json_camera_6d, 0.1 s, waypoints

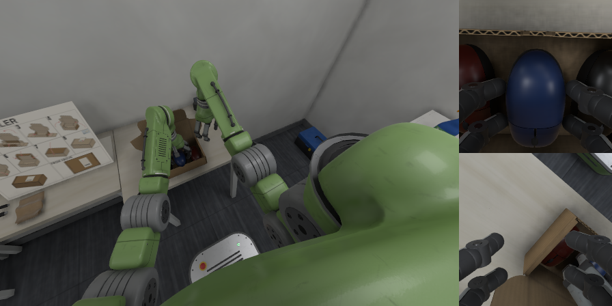R -92 -93 691, -6 56 82, -40 74 -53, 55, tips 18 -36 147, 18 35 147, -18 36 147, -18 -36 147. L -239 18 758, 0 55 83, -89 37 -25, 52, tips 18 34 146, 18 -34 146, -18 -34 146, -18 34 147. Base. Camera 1467, 0 -56 -83
{"right": {"position": [-0.092, -0.093, 0.691], "rotation": [0.913, 0.363, -0.185, -0.404, 0.742, -0.535], "gripper": 0.055, "thumb": [0.018, -0.036, 0.147], "index": [0.018, 0.035, 0.147], "middle": [-0.018, 0.036, 0.147], "ring": [-0.018, -0.036, 0.147]}, "left": {"position": [-0.239, 0.018, 0.758], "rotation": [0.446, 0.745, -0.495, -0.895, 0.371, -0.248], "gripper": 0.052, "thumb": [0.018, 0.034, 0.146], "index": [0.018, -0.034, 0.146], "middle": [-0.018, -0.034, 0.146], "ring": [-0.018, 0.034, 0.147]}, "base": [0.000, 0.000, 0.000]}

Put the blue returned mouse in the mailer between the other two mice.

{"right": {"position": [-0.098, -0.102, 0.688], "rotation": [0.950, 0.298, -0.093, -0.296, 0.766, -0.570], "gripper": 0.055, "thumb": [0.018, -0.035, 0.147], "index": [0.018, 0.035, 0.147], "middle": [-0.018, 0.036, 0.147], "ring": [-0.018, -0.036, 0.146]}, "left": {"position": [-0.241, -0.002, 0.725], "rotation": [0.447, 0.746, -0.494, -0.894, 0.373, -0.248], "gripper": 0.052, "thumb": [0.018, 0.034, 0.146], "index": [0.018, -0.034, 0.146], "middle": [-0.018, -0.034, 0.146], "ring": [-0.018, 0.035, 0.146]}, "base": [0.000, 0.000, 0.000]}
